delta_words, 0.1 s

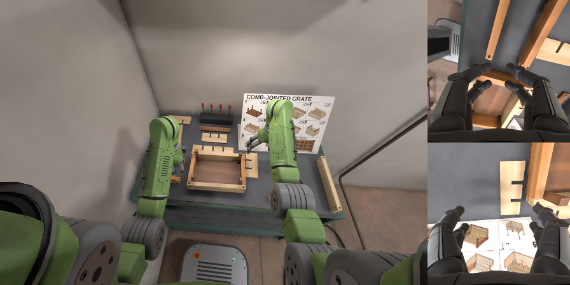R 233 683 444, -1 100 -1, -99 0 11, 121, tips 18 -68 147, 18 68 147, -18 68 147, -18 -68 147. L -156 672 353, 0 100 1, -21 -1 98, 24, tips 19 20 147, 18 -20 147, -18 -21 146, -18 20 146. Base. Head 6 54. Camera 799, 0 81 58, 100 0 0

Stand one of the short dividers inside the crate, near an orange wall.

R down 20 tipaway 0 close 1t500501500i500500500m500499500r500500500 L right 0 open 1t500500500i500500500m500500500r500499499 B500500500
